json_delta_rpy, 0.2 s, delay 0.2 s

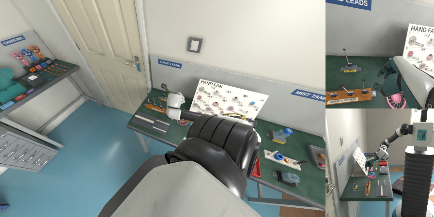R 334 -497 953, 42 -5 -90, -10 -99 0, 7, tips 15 31 125, 15 63 125, 7 43 74, -10 40 66, -21 39 59. Base. Head -48 52. Camera 40 -61 1540, 41 -45 -79, -74 -67 0

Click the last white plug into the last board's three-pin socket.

{"arm": {"position": {"x": -14.1, "y": -3.3, "z": 7.8}, "rotation": {"roll": -4.1, "pitch": -1.2, "yaw": 0.0}, "grip": 0.28, "thumb": {"thumb_x": 0.0, "thumb_y": -6.6, "thumb_z": 0.0}, "index": {"index_x": -0.4, "index_y": 6.6, "index_z": 0.0}}}
